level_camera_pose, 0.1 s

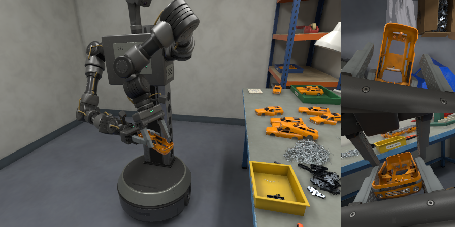R -93 356 660, 77 -4 -64, -64 0 -77, 55. L -62 348 634, 33 90 -27, -64 0 -77, 76. Camera 424, -2 36 93, 100 5 0
R477589415577496436436500423055 L485587408533590473436500423076

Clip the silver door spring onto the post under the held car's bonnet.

R477589415577496437437500423045 L491581406533591475442499419070
